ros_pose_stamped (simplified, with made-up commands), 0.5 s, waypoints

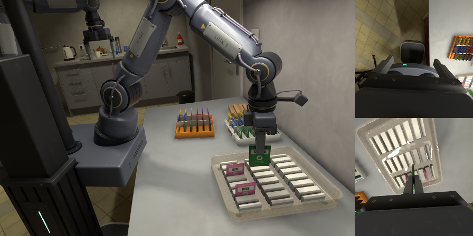R -76 -631 152, 0 -1 -100, -100 4 0, 5. L 377 -1 381, 0 0 -100, 0 -100 0, 110. Base. Camera -605 -508 500, 89 17 -41, 13 -99 -11
right_pose: {position: {x: -0.0764, y: -0.6305, z: 0.1522}, orientation: {x: 0.694, y: -0.720, z: 0.001, w: 0.003}}
right_gripper: {position: 0.0046}
left_pose: {position: {x: 0.3772, y: -0.0010, z: 0.3811}, orientation: {x: -1.000, y: 0.000, z: 0.001, w: 0.001}}
left_gripper: {position: 0.1100}
base: {forward: 0.0000, left: 0.0000, turn_left: 0.000}

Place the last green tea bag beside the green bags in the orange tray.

right_pose: {position: {x: 0.0674, y: -0.5112, z: 0.1488}, orientation: {x: 0.443, y: -0.897, z: -0.001, w: 0.002}}
right_gripper: {position: 0.0058}
left_pose: {position: {x: 0.3773, y: -0.0014, z: 0.3811}, orientation: {x: -1.000, y: 0.000, z: 0.001, w: 0.000}}
